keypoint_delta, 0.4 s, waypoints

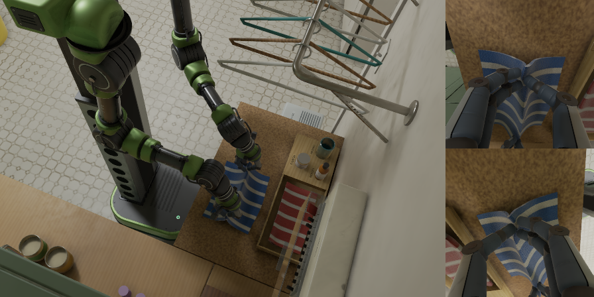R 74 1335 482, 1 100 -1, -84 2 55, 0, tips 0 -14 143, 12 4 144, -12 2 145. L 147 1336 664, 1 100 -1, 92 -2 -38, 1, tips 0 14 143, 12 -6 143, -12 -1 146. Base. Camera 2285, 4 87 48, 100 -4 0

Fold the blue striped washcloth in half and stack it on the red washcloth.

R514413498527494480527499480t500510496i500495498m500489495 L511413493529494492538498489t500489496i500505498m500512494 B500500500
